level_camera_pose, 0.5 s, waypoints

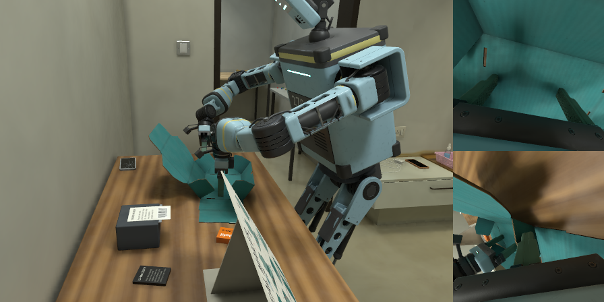R -85 489 1337, 0 73 -68, 1 68 73, 0. L -8 538 1155, -1 100 0, 0 0 100, 109. Base. Camera 1333, 1 33 95, 100 -2 0
R479622584500573432501568573000 L498635539499600500500500600109 B500500500

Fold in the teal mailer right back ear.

R477624568500578438501562578000 L498636539499600500500500600110
